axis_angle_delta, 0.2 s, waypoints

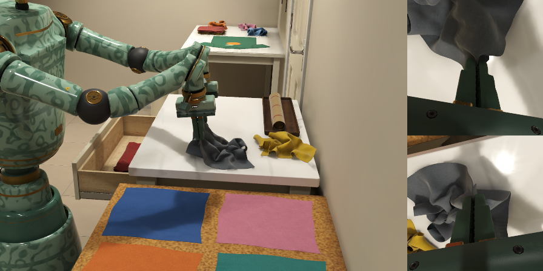R 624 -70 928, 12 11 -99, -99 0 -12, 2. L 620 71 927, 11 -10 -99, -99 -1 -11, 2. Base. Camera 755 -1349 1461, -9 92 -38, 99 10 2

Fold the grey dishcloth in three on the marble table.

right position: -0.5 -0.4 3.9; rotation: -0.38 -0.92 0.00 3.2; gripper: 0.0
left position: -0.6 0.8 4.0; rotation: 0.42 -0.91 0.00 3.5; gripper: 0.0
base: 0.0 0.0 0.0
